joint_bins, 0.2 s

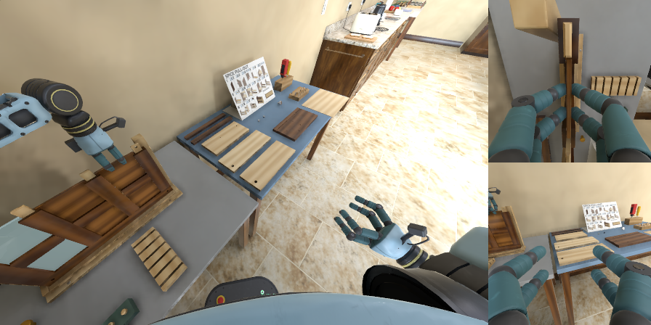R joints -44 120 -57 130 -102 -95 -107, 272 -340 1020, 89 44 -9, 44 -90 -7, 60, tips 19 -38 131, 19 38 131, -19 38 131, -19 -38 131. L joints 103 59 -102 88 95 -89 69, 517 339 1067, 1 2 -100, -76 -65 -2, 1, tips 19 8 131, 19 -10 130, -19 -9 131, -19 8 131. Torso joints 769. Base. Camera 129 -13 1464, 63 -10 -77, -16 -99 0

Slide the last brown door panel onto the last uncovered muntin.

128 128 128 128 128 128 128 138 128 128 128 128 128 128 128 128 128 128 128 128 127 128 128 127 127 129 128 0 128 128 128 128 127 128 128 128 128 128 128 128 128 128 128 128
